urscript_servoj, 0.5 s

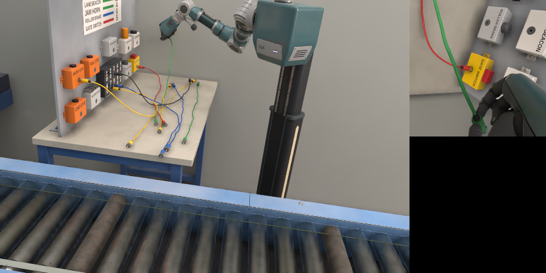R joints -48 41 86 95 50 -76 -75, 83 -777 1092, -32 -71 -63, 90 -2 -43, 3, tips 19 33 106, 18 58 109, 7 45 62, -10 43 55, -22 42 50. Torso joints 805. Base. Camera 1139 989 1486, -56 -71 -43, -81 58 9
servoj([-0.8389, 0.7226, 1.5052, 1.6534, 0.8646, -1.3237, -1.3032])
rq_move(246)
set_thumb([0.019, 0.033, 0.106])
set_index([0.018, 0.058, 0.109])
set_middle([0.007, 0.045, 0.062])
set_ring([-0.010, 0.043, 0.055])
set_little([-0.022, 0.042, 0.050])
set_torso([0.805])
set_base([0.000, 0.000, 0.0000])

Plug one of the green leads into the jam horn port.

servoj([-0.8456, 0.7946, 1.5265, 1.5471, 1.1406, -1.3301, -1.6901])
rq_move(255)
set_thumb([0.019, 0.049, 0.097])
set_index([0.022, 0.041, 0.098])
set_middle([0.007, 0.046, 0.062])
set_ring([-0.010, 0.043, 0.056])
set_base([0.000, 0.000, -0.0001])
